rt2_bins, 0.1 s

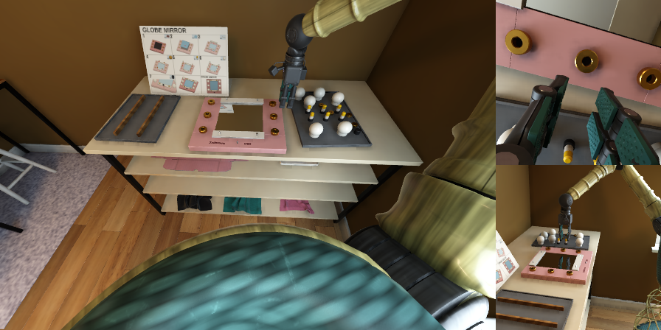R 679 -382 115, 0 1 -100, 92 -39 0, 34. Base. Head -19 52. Camera 121 -25 521, 58 -20 -79, -33 -95 0

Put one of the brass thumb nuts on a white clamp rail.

0 132 109 128 128 128 128 177 128 128 128 128 128
